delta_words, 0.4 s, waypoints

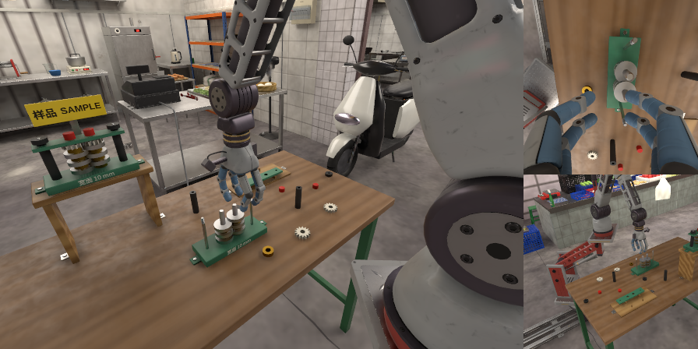R -58 365 533, 0 100 1, -69 0 72, 42, tips 19 -29 146, 18 29 147, -18 29 147, -18 -29 147. Base. Camera 516, -1 49 87, 100 2 0

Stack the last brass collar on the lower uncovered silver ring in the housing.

R right 42 down 54 near 41 ccw 18t500500501i500500500m500500500r500501500
